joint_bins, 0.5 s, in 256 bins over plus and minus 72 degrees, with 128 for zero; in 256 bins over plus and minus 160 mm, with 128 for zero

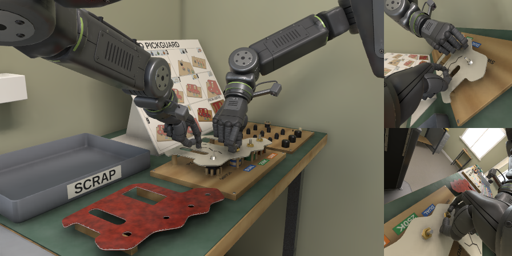R joints 81 26 -111 84 129 -52 -86, 440 -25 29, -3 4 -100, -52 85 5, 6, tips 14 26 89, 15 53 91, 5 37 55, -8 34 50, -18 33 45. L joints 74 44 -104 102 72 -26 -11, 496 78 34, 15 -3 -99, -32 94 -8, 0, tips 28 -66 80, 25 -93 102, 5 -33 54, -8 -32 50, -19 -32 46. Torso joints 792. Base. Camera -68 461 273, 78 -57 -26, -59 -81 1

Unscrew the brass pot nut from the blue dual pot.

139 129 111 141 117 159 165 0 129 134 126 129 123 126 128 128 131 128 128 131 129 128 130 128 128 128 128 128 128 128 1 128 128 128 127 128 128 128 128 128 128 128 128 128 128 128 128 128 128 128
